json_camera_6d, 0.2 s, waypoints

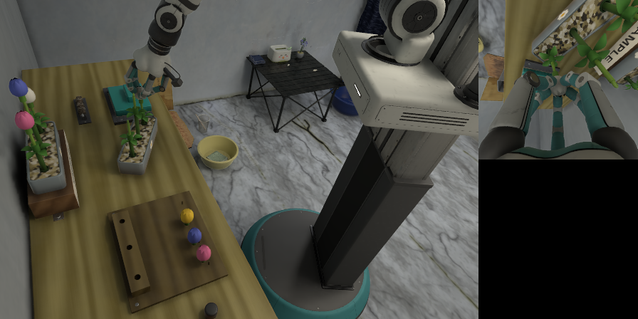R -286 -204 956, -48 59 65, -87 -38 -31, 24, tips 0 -18 146, 18 -6 147, 11 17 146, -13 17 147, -19 -6 146. Camera 718, 12 -72 -69
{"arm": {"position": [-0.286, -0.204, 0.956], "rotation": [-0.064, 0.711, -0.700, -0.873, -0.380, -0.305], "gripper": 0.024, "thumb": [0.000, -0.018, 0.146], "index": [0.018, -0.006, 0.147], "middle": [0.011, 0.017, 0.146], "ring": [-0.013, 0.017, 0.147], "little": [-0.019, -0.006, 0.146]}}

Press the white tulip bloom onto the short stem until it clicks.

{"arm": {"position": [-0.285, -0.192, 0.967], "rotation": [-0.064, 0.711, -0.701, -0.879, -0.373, -0.298], "gripper": 0.009, "thumb": [-0.001, -0.002, 0.137], "index": [-0.006, 0.003, 0.131], "middle": [-0.003, -0.002, 0.132], "ring": [0.004, -0.003, 0.132], "little": [0.000, 0.000, 0.135]}}
